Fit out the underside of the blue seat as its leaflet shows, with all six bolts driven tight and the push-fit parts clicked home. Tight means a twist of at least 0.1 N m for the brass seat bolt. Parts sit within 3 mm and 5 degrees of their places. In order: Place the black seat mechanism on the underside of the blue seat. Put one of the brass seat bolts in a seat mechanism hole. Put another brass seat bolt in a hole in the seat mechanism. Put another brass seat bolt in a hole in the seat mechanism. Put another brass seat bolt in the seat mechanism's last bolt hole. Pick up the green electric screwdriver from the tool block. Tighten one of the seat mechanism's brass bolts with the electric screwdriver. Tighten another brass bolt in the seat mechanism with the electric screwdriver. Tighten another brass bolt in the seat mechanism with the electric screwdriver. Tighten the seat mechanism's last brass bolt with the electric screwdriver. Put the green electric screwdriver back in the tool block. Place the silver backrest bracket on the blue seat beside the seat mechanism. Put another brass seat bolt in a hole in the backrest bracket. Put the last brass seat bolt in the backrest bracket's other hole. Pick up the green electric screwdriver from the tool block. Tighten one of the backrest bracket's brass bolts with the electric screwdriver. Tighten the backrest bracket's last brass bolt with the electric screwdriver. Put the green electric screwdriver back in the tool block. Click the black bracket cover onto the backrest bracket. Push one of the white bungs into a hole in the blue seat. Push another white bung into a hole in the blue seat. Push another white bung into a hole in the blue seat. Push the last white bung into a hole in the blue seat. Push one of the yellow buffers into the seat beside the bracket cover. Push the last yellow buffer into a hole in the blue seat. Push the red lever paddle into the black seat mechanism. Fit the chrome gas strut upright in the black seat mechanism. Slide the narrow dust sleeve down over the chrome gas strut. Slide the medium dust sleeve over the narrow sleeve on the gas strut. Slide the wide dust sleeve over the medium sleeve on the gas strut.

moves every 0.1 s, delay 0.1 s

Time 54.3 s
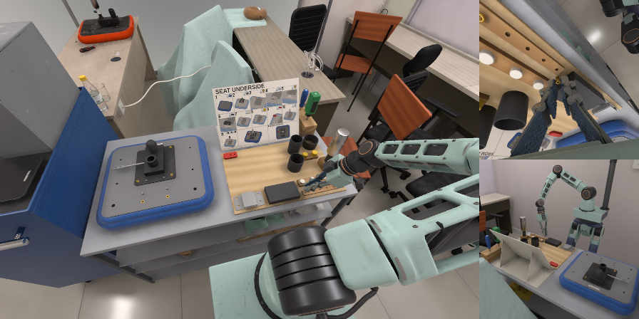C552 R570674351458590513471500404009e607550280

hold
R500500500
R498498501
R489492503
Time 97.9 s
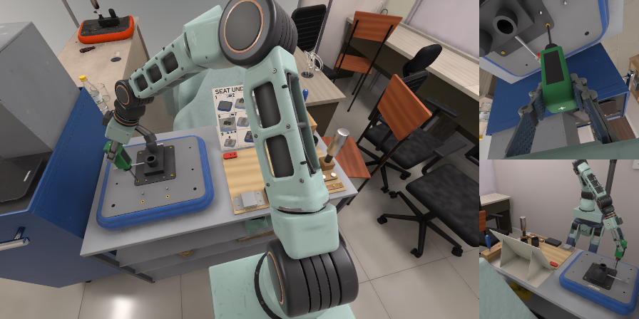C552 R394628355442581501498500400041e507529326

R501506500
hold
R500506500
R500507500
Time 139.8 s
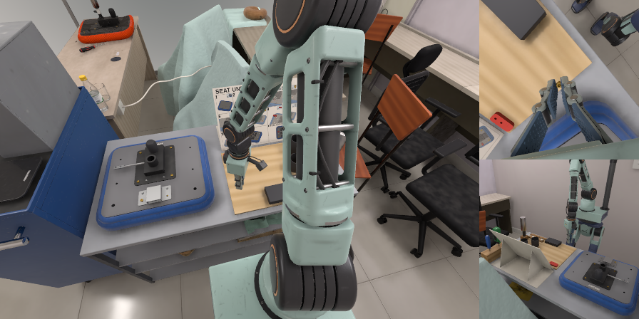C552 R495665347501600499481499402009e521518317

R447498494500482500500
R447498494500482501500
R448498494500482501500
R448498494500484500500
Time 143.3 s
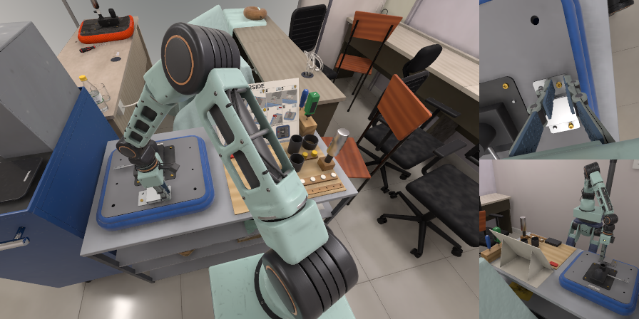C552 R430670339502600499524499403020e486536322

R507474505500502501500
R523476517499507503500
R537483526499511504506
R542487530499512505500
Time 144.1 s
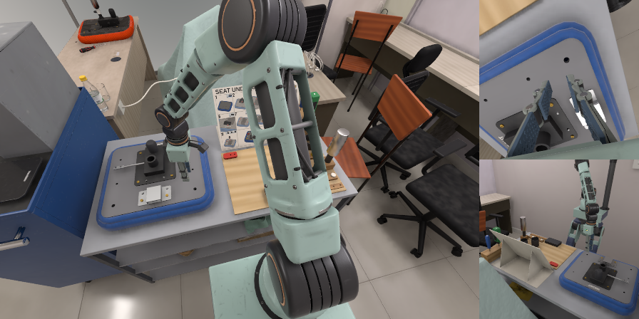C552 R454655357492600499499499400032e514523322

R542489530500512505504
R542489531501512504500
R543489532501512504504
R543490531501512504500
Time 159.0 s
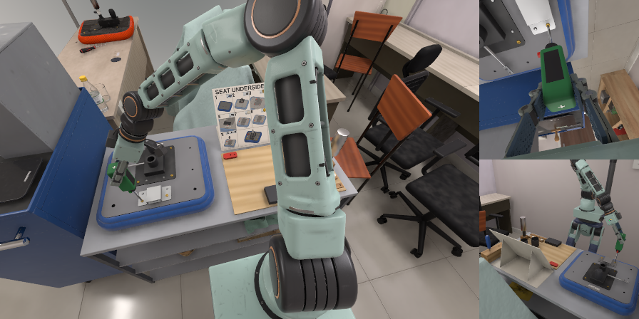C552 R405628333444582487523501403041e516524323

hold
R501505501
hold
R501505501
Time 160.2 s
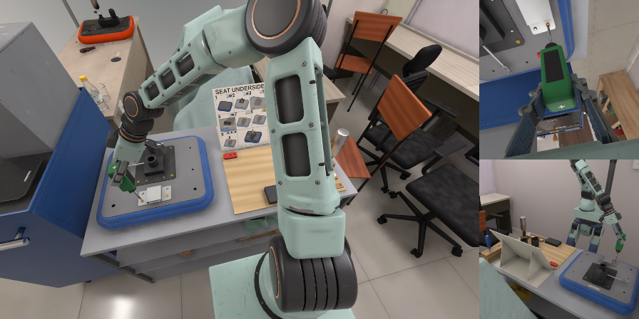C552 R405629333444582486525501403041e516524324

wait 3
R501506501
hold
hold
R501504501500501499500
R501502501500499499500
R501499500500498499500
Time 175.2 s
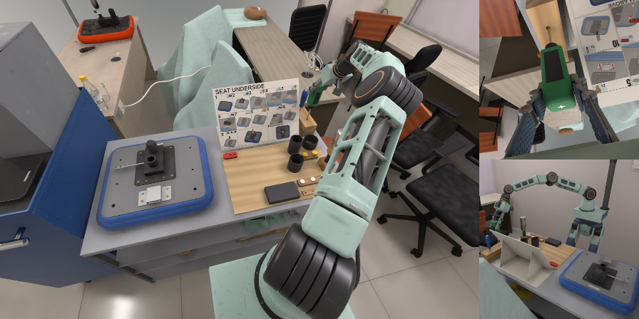C552 R588632455486582556403500476041e573559333

R499510500
R499521500
R500527500
R500524499
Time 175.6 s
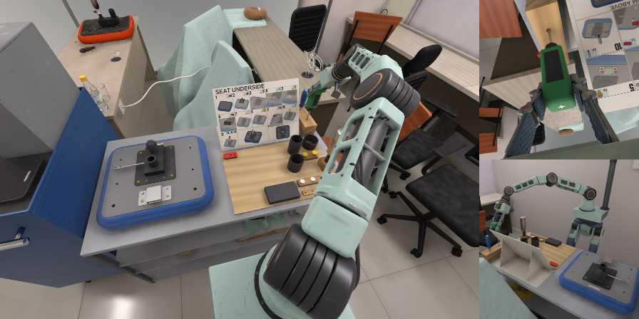C552 R588638455486582556403500476041e574562334

R500517499
R500511499
R500505499
hold
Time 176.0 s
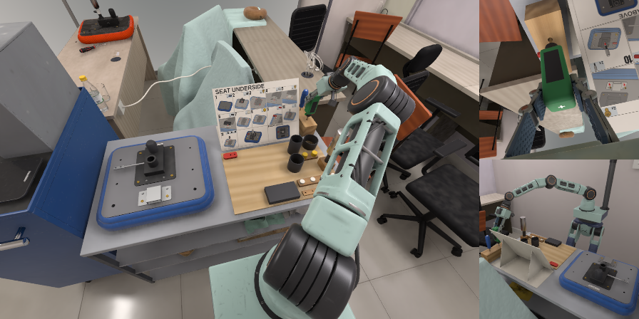C552 R588645455486582556403500476041e574565334

R500501499500500500500
hold
hold
R500499500
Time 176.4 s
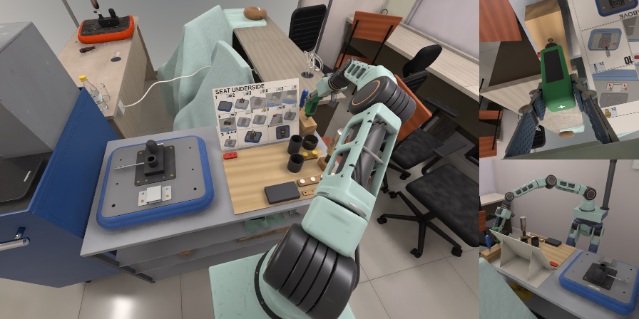C552 R588645455486581556403500476041e575565334

hold
hold
hold
R500500500500500500514
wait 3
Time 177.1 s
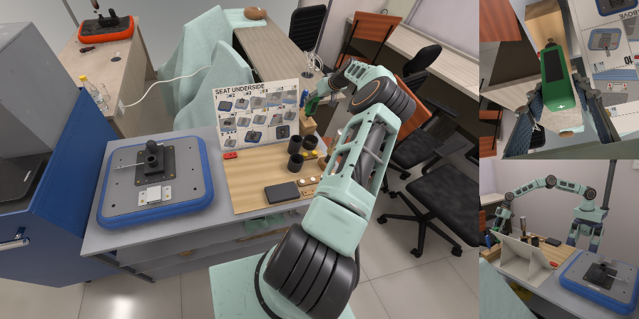C552 R588645455486581557403500476055e575565334

R500499500
R500489500
R500476500
R499462498500498500500
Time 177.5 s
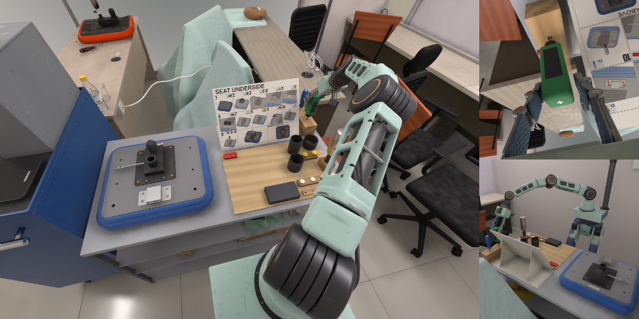C552 R588640455486581557403500476055e574562333

R498454495499495500505
R493464482498490499500
R485483467496485499512
R481500457496483499500
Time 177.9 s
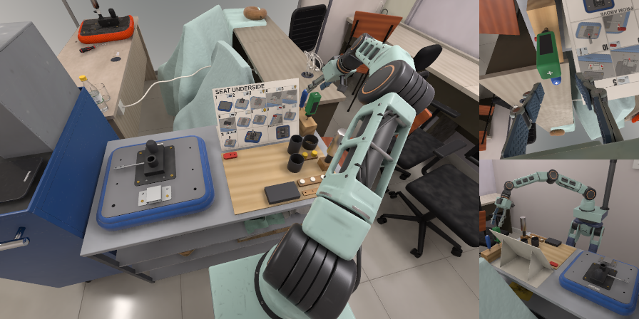C552 R585626448480583552407501463066e576552328

R480509454496482499509
R481516454495482498500
R481519456495482498509
R480521456496481498500
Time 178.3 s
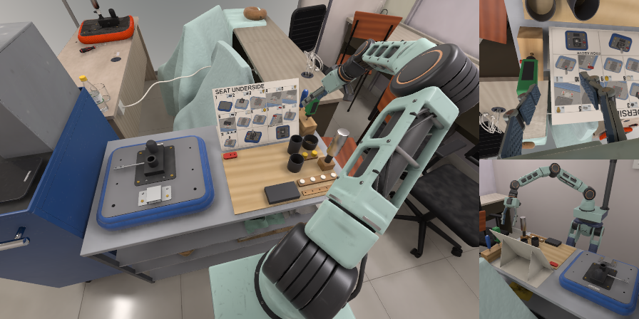C552 R577631428471586541420501440081e581543318

R481522456496481498507
R482522457496482498500
R482523458496482497500
R482523457496482497500
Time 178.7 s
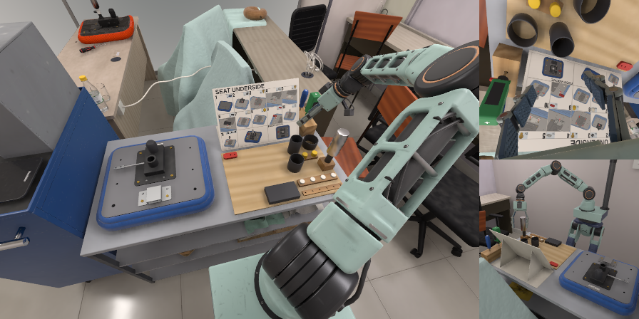C552 R570639412465589530436501423088e583540312

R482524457497482497500
R483523459497482497500
R483523458497482496500e505499493
R483523459498482496500e504498494
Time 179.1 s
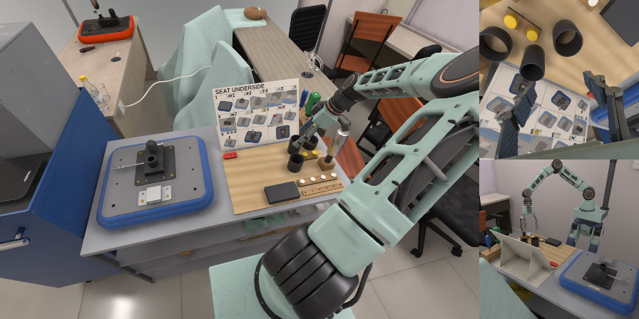C552 R562651391464592515462501407088e586537307

R483524459498482496500e501497496
R483524459498482496500
R483524459498483496500
R484525458499482496500
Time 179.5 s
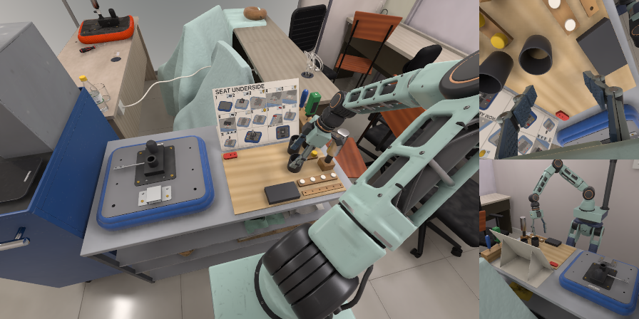C552 R554661373468594504488501401088e586536305

R484524460499482496500
R484524462499483496500
R485523464500484496500
R489520471500487496500
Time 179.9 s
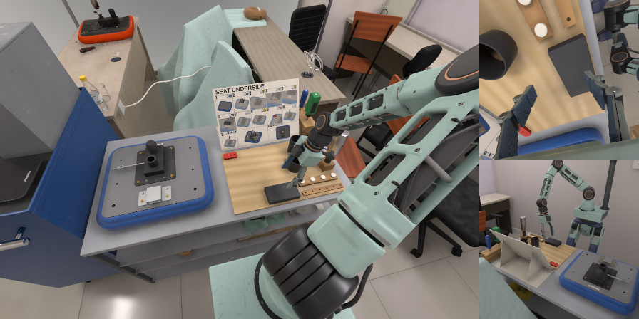C552 R548672356473596497514501401088e584535307

R492516480500490497500
R495509490
R498503496
hold
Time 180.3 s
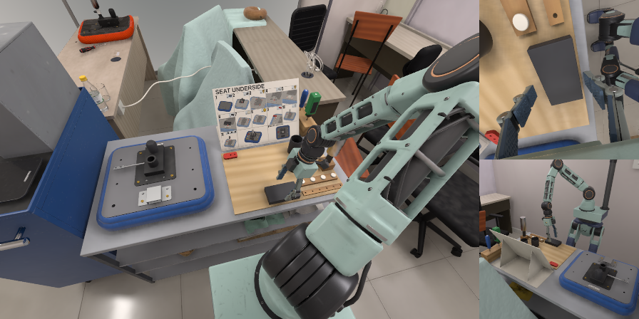C552 R545676351476597495523500403088e582535309

hold
R500510500
R500519499
R500520499
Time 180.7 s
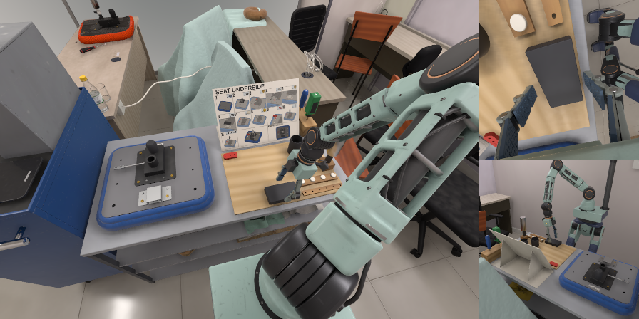C552 R545680350476597494523500403088e582538312

R500514499
R500507499
hold
hold
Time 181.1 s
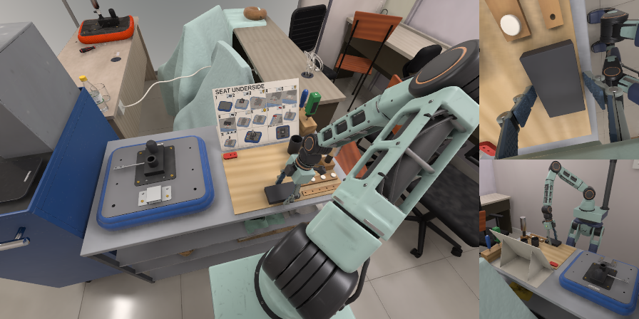C552 R545684350476597495523500403088e583541314

R500500500500499500476
hold
R500500501500500500500
hold
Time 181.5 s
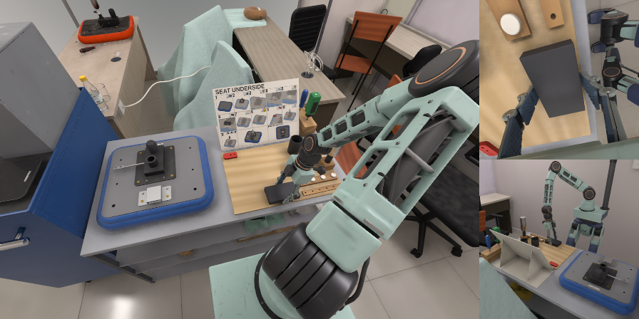C552 R545684350476597494523500403073e583541314

hold
hold
R500498500
R500491500
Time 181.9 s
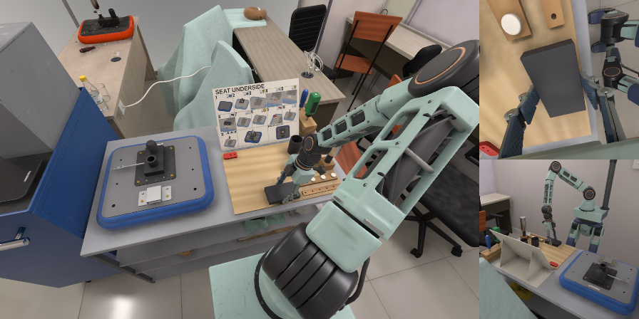C552 R545684350476597494523500403073e582541314

R500483500
R500478499
R500477499
R500485500
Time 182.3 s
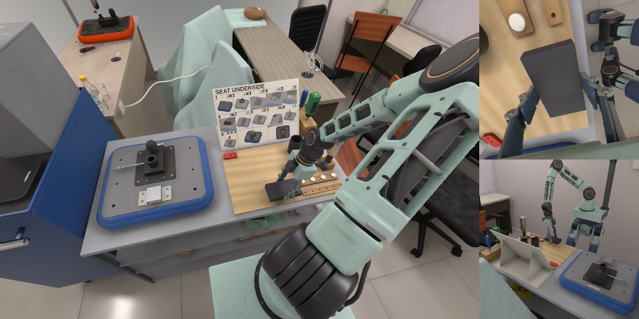C552 R545676350476597495523500403073e581534309

hold
hold
R500500500
R498499500
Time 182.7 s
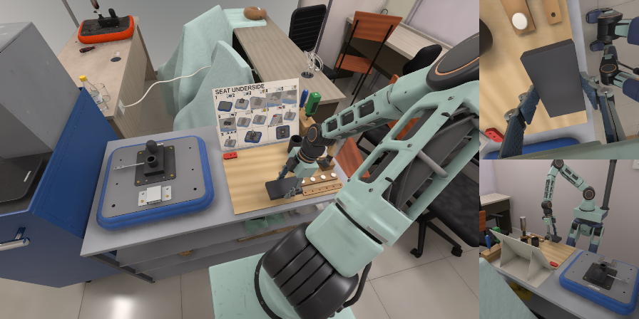C552 R545674350476597494523500403073e582534308

R487495499
R473491498
R459490497
R450491496
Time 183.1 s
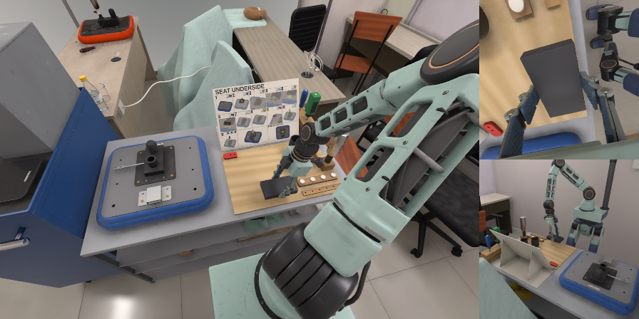C552 R535671349476597495523500403073e575530311

R447492495
R445492495
R446493496
R445493496
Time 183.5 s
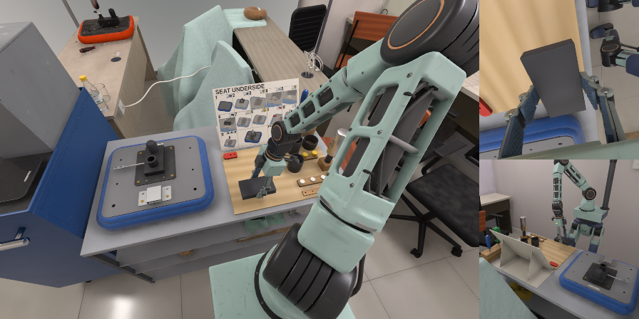C552 R515668348477597494523500403073e564526315

R446493496
R446493496
R447494495
R446494496
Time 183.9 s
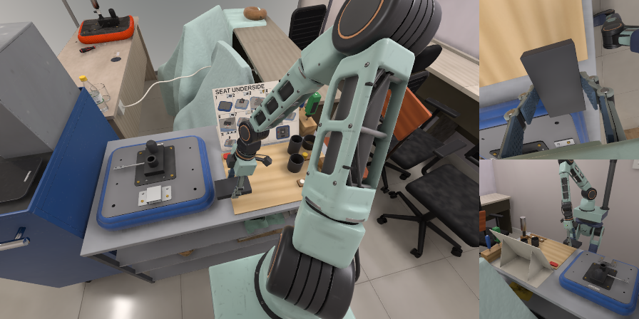C552 R488665345477597494523500403073e543523321

R446494496
R445494496500499501500
R447495496
R446495495
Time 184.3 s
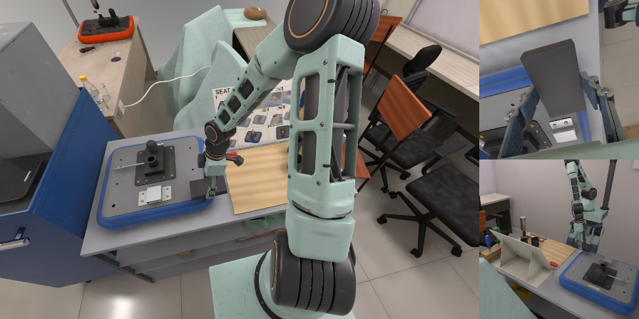C552 R465663343477597494524500403073e526523324

R446495495
R445494496
R446495496
R446496496
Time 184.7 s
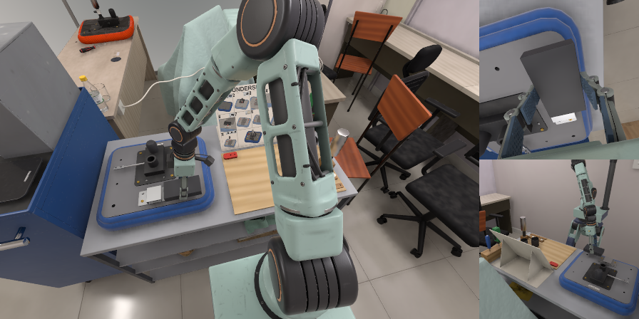C552 R441661341477597494524499403073e510526324

R449497496
R454499496
R464501497
R475502498
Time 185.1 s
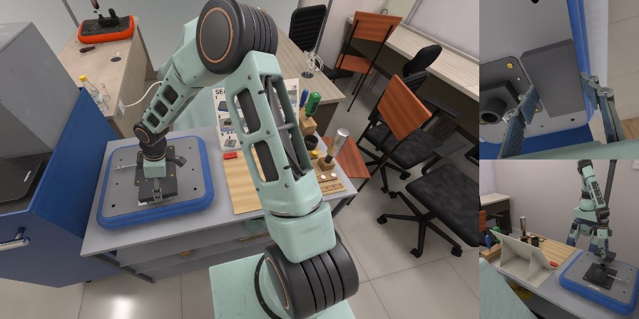C552 R422661340477597494524499403073e497531324

R487501499
R496501500
hold
hold
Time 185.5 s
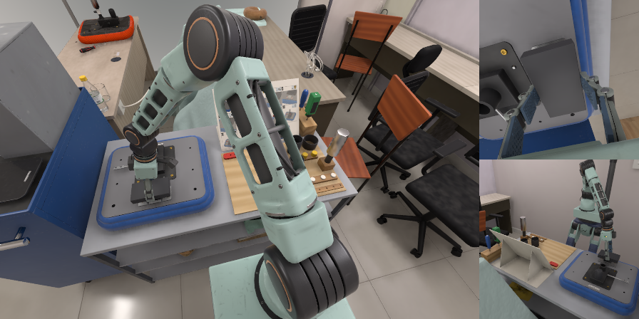C552 R418661339476597494524500403073e495532324

R500509501
R500519501
R500521501
R500516500
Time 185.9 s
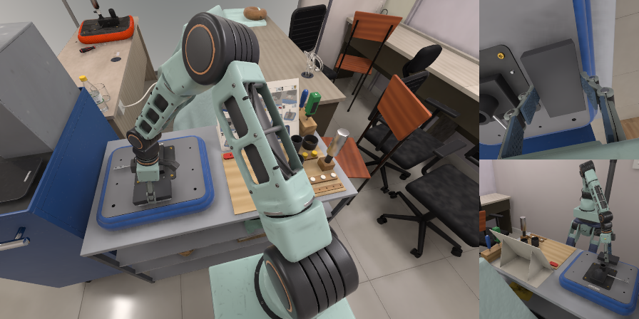C552 R418667340476597494524500403073e493536326

R500511500
R500510500
R500510500
R500513500
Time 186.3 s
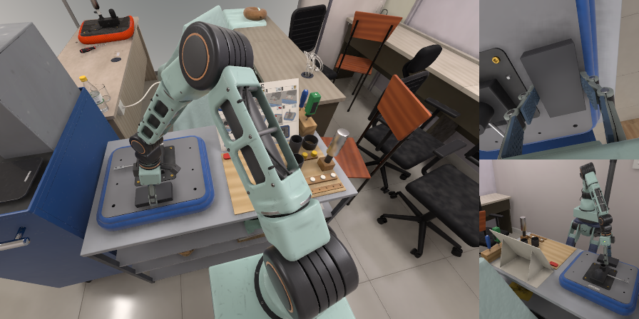C552 R417670340476597494524500403073e491538327

R500514500
hold
hold
R501505500
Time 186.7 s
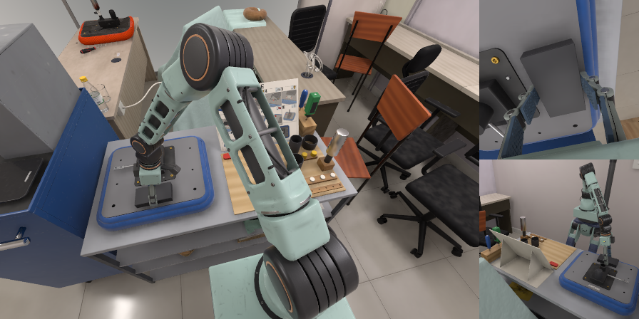C552 R417671340475597494524500403073e491538328

R501499500
R501497500
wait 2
R500499500500500500500
hold
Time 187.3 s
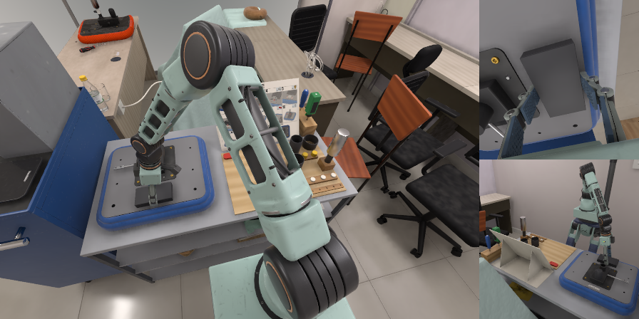C552 R418670340475597494524500403073e492537327

hold
hold
R500500500
hold
hold
hold
R500500500500500500515
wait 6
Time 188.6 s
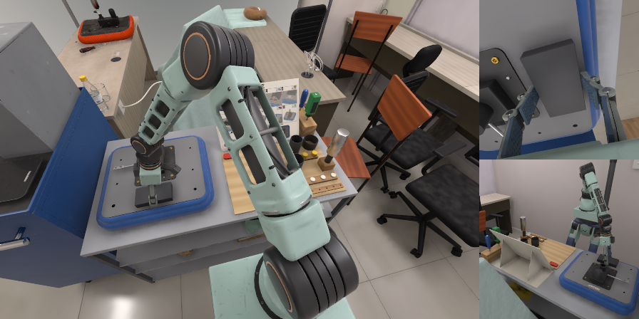C552 R418670340475597494524500403086e492537327

hold
R500497500
R501483500500500499500
R507472501500500499496
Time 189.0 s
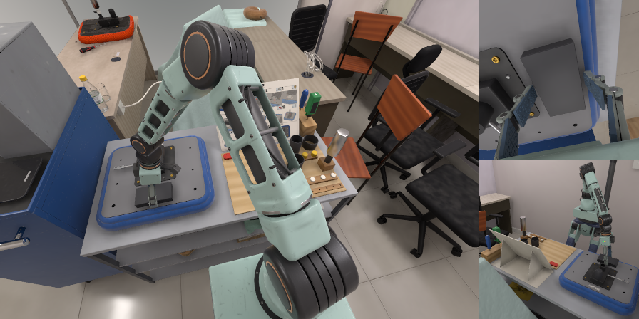C552 R418667340476597494524500403088e493535326

R526479504500501501500
R544492506500502502487
R552500508499503502500
R553502508499503502488
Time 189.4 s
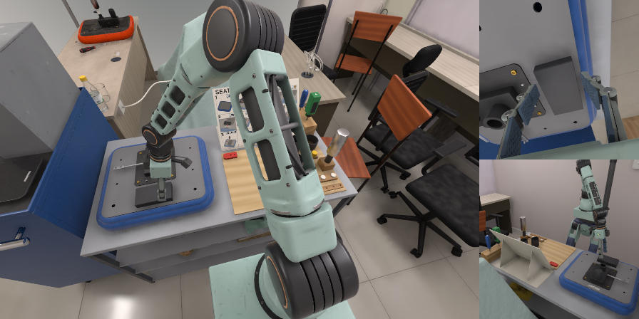C552 R434662342474596495521501402075e506528325

R553503508499503502500
R552503508499502502488
R553504508499502501500
R553504508499503501488
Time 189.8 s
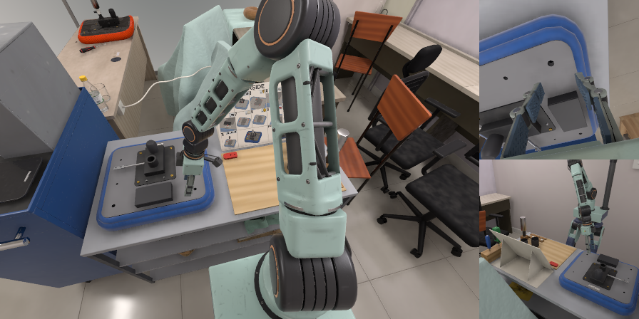C552 R457663346470595495517500402057e525526326

R553504507499503502500
R553504508499503502489
R553505508500502501500
R551505508500502501490
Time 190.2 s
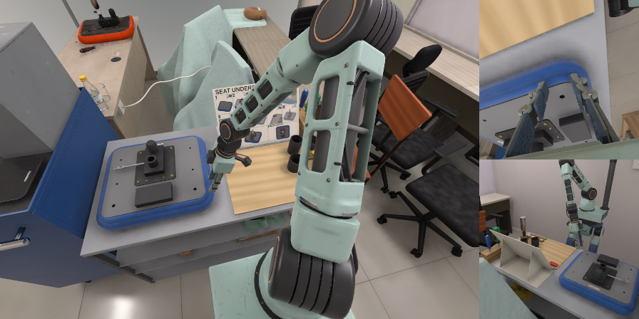C552 R480665349467594496513500401040e545527324

R552504507499503502500
R552504508499503502500
R553505508500503502500
R553505508500503502500
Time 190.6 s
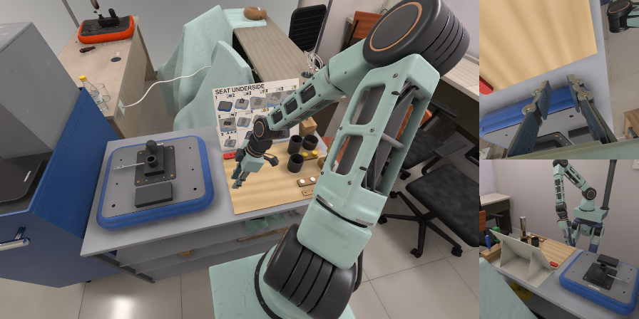C552 R502667353464593497509500400033e566531319

R553505507
R553505508500502501500
R552505509500503502500
R553505508499503502500
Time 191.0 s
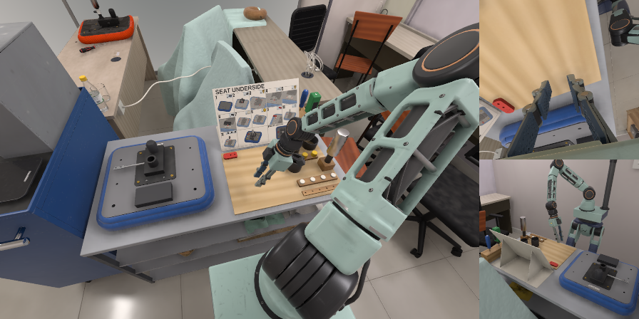C552 R525669356461592498505501400033e583537310

R552505507499503501500
R552506508500503501500
R553506508500503502500
R551506508500503502500
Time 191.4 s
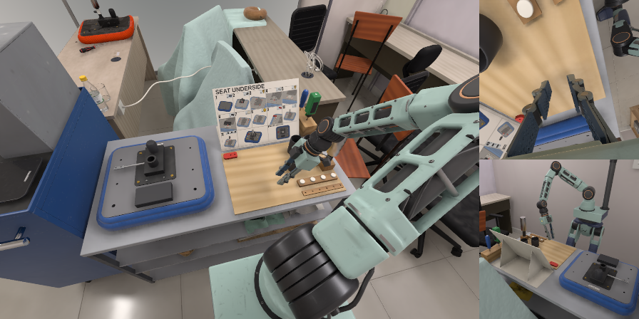C552 R548671360458591499501500400033e595545301

R548507508500502501500
R543508507500502501500
R533508505
R522507503500502500500
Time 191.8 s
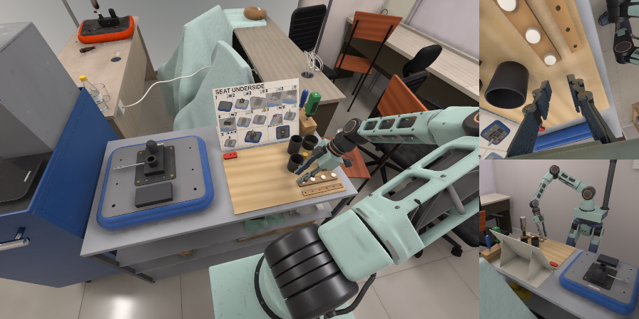C552 R566674363455589501498500400033e602553297

R511504502
hold
hold
R499501500
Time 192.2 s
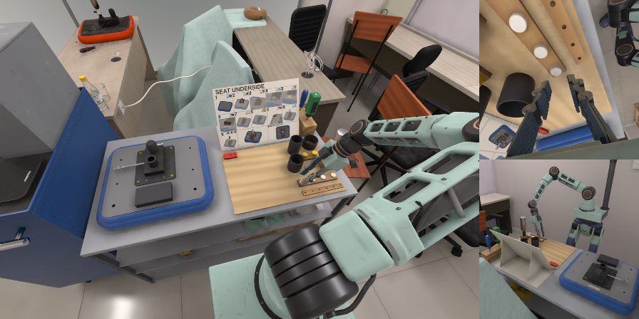C552 R569675363456590501497500400033e603554297

R500509501
R501516502
R501517501
R500513501
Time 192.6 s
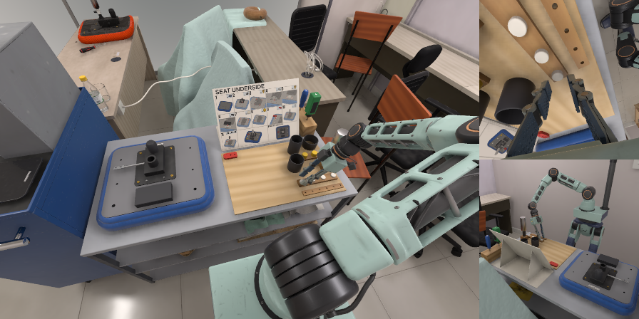C552 R569680364456590501497500400033e603558298

R500507500
hold
hold
R500500500500500500479
